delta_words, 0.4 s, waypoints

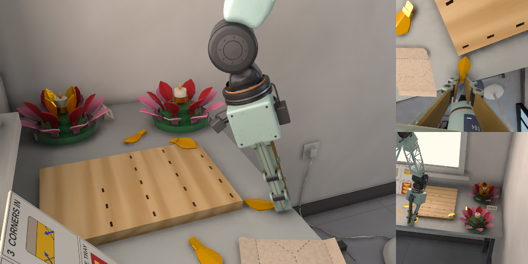R 176 478 625, 34 94 -5, 15 0 99, 18. Base. Camera 506, 0 46 89, 100 0 0

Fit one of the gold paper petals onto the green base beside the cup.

R left 1 up 40 tipaway 0 close 1
